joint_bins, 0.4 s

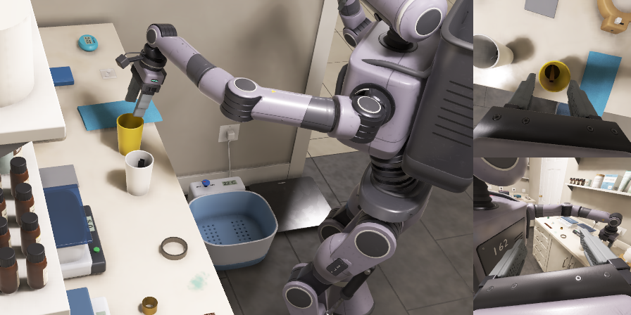R joints 49 33 -6 122 -53 76 -39, 303 -112 391, -19 98 -7, 92 20 33, 94. L joints 98 33 -94 57 -101 89 73, 617 345 158, 19 22 -96, 76 -65 0, 57. Torso joints 377. Camera -231 1797 1374, 27 -73 -63, -89 -44 12

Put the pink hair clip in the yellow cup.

128 128 128 128 128 128 128 255 148 144 105 197 89 129 180 255 128
